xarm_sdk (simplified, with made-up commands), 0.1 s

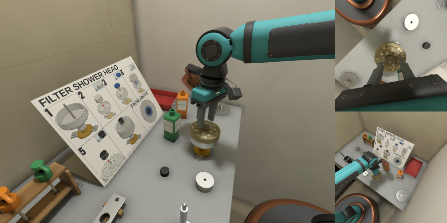R 529 -16 141, 0 0 -100, 36 93 0, 44. Camera 430 411 458, 40 -73 -56, -88 -48 -1
arm.set_servo_cartesian([528.7, -16.5, 140.9, 179.7, 0.0, 159.2])
arm.set_gripper_position(339)

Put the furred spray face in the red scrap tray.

arm.set_servo_cartesian([527.3, -18.5, 119.8, 180.1, 0.0, 158.4])
